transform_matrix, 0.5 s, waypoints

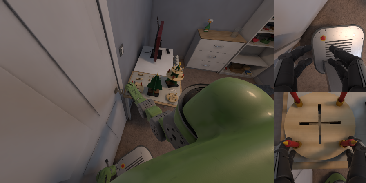R 648 -335 797, 33 -33 -88, -70 -71 0, 126, tips 18 -75 147, 18 74 147, -18 74 147, -18 -74 146. L 155 173 550, 5 -8 -100, -11 -99 8, 39, tips 18 28 147, 18 -28 147, -18 -28 147, -18 28 147. Base. Head -31 53. Camera 96 -38 1642, 51 -31 -80, -52 -86 0
right matrix: 0.629 -0.704 0.329 0.648 -0.622 -0.710 -0.330 -0.335 0.467 0.003 -0.885 0.797; gripper: 0.126; thumb: 0.018 -0.075 0.147; index: 0.018 0.074 0.147; middle: -0.018 0.074 0.147; ring: -0.018 -0.074 0.146
left matrix: 0.993 -0.112 0.046 0.155 -0.108 -0.991 -0.082 0.173 0.055 0.076 -0.996 0.550; gripper: 0.039; thumb: 0.018 0.028 0.147; index: 0.018 -0.028 0.147; middle: -0.018 -0.028 0.147; ring: -0.018 0.028 0.147
base: 0.000 0.000 0.000
head: -0.544 0.926

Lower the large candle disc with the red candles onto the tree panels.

right matrix: 0.628 -0.704 0.330 0.648 -0.623 -0.710 -0.330 -0.335 0.466 0.002 -0.885 0.797; gripper: 0.118; thumb: 0.018 -0.074 0.147; index: 0.018 0.059 0.147; middle: -0.018 0.060 0.146; ring: -0.018 -0.058 0.147
left gripper: 0.040
head: -0.542 0.926
